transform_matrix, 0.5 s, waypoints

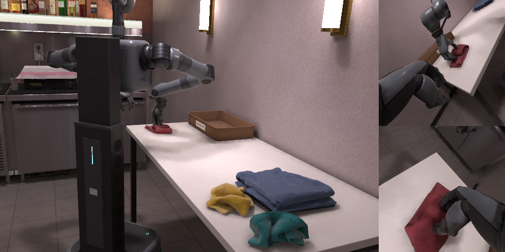R 417 -34 841, -25 -36 -90, 51 74 -44, 46, tips 17 15 124, 26 78 125, 6 78 125, -15 78 121. L 453 229 904, 6 -19 -98, -28 94 -20, 28, tips 17 -25 124, 26 -69 125, 6 -69 124, -15 -69 121. Base. Camera -1388 -1015 1367, 89 38 -25, 40 -91 4
right matrix: -0.822 0.510 -0.255 0.417 0.570 0.737 -0.364 -0.034 0.002 -0.444 -0.896 0.841; gripper: 0.046; thumb: 0.017 0.015 0.124; index: 0.026 0.078 0.125; middle: 0.006 0.078 0.125; ring: -0.015 0.078 0.121
left matrix: -0.959 -0.277 0.061 0.453 -0.284 0.939 -0.194 0.229 -0.003 -0.203 -0.979 0.904; gripper: 0.028; thumb: 0.017 -0.025 0.124; index: 0.026 -0.069 0.125; middle: 0.006 -0.069 0.124; ring: -0.015 -0.069 0.121
base: 0.000 0.000 0.000

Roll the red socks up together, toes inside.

right matrix: -0.831 0.538 -0.138 0.417 0.556 0.806 -0.202 -0.033 0.003 -0.245 -0.970 0.829; gripper: 0.033; thumb: 0.017 0.023 0.124; index: 0.025 0.069 0.125; middle: 0.006 0.070 0.125; ring: -0.015 0.069 0.121
left index: 0.025 -0.069 0.125; middle: 0.006 -0.069 0.125; ring: -0.014 -0.069 0.121
